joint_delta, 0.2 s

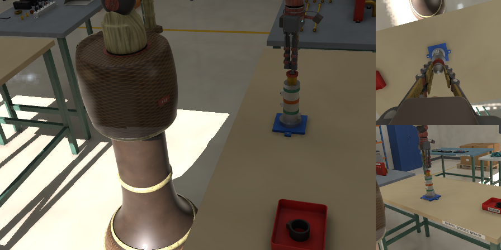R joints -28 25 28 82 0 45 -166, 586 291 270, 0 0 -100, -24 97 0, 30. Torso joints 426. Base. Camera 1309 -980 978, -59 59 -55, 74 66 -9

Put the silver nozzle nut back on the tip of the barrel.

R500501500499500500502490 B500500500
